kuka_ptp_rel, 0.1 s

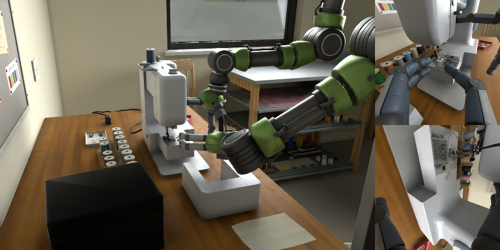R joints -1 -1 89 1 -82 -7, 566 -200 92, 71 10 -69, 69 9 72, 126, tips 0 -103 127, 12 102 128, -12 102 129. L joints -9 21 35 82 -77 -34, 582 -61 109, 60 -78 -17, -80 -58 -17, 25, tips 0 22 145, 12 -21 146, -12 -21 146. Torso joints 728. Base. Camera 721 726 433, -16 -93 -34, -99 17 0

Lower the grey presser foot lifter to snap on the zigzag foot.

R: PTP_REL {A1 0.12, A2 -0.48, A3 0.73, A4 0.06, A5 -0.80, A6 -0.16}
L: PTP_REL {A1 -0.01, A2 -0.11, A3 0.21, A4 -0.02, A5 -0.01, A6 0.08}
L: GRIP(25.7)
SET_base({forward 0.3, left 0.0, turn_left 0.03})
